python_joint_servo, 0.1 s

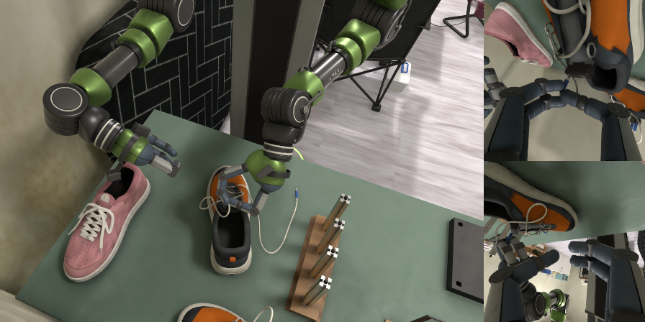R joints 13 2 91 66 -95 132, 436 -130 171, -34 56 -75, -63 -73 -26, 13, tips 0 -15 130, 12 14 130, -12 15 131. L joints -28 -12 103 -28 -52 -56, 500 -6 153, 53 -62 -58, 50 78 -38, 0, tips 0 4 126, 12 -9 133, -12 -2 129. Torso joints 773. Base. Camera 810 71 790, -55 -8 -83, -22 98 4
right.servo_j([0.221, 0.037, 1.585, 1.152, -1.650, 2.312])
right.gripper.move(0.013)
right.move_thumb(0.000, -0.015, 0.130)
right.move_index(0.012, 0.014, 0.130)
right.move_middle(-0.012, 0.015, 0.131)
left.servo_j([-0.496, -0.214, 1.802, -0.491, -0.906, -0.978])
left.gripper.move(0.000)
left.move_thumb(0.000, 0.004, 0.126)
left.move_index(0.012, -0.009, 0.133)
left.move_middle(-0.012, -0.002, 0.129)
torso.move(0.773)
base.move(0.000, 0.000, 0.000)

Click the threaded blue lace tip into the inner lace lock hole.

right.move_index(0.012, 0.014, 0.131)
left.servo_j([-0.492, -0.212, 1.787, -0.484, -0.901, -0.967])
left.move_thumb(0.000, -0.008, 0.118)
left.move_index(0.012, 0.007, 0.122)
left.move_middle(-0.012, 0.006, 0.123)
